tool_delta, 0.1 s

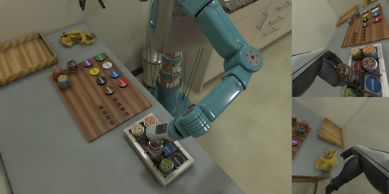R -297 631 1139, 0 100 0, -99 0 -12, 96, tips 15 -12 123, 21 106 124, 4 106 125. L 39 704 342, 0 100 0, 99 0 -16, 44, tips 15 -17 124, 21 -75 125, 4 -76 125. Base. Camera 841, 0 79 62, 100 0 0

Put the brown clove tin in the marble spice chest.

R500500500 L497504500499500500485t501481496i499512498m500507498 B500500500
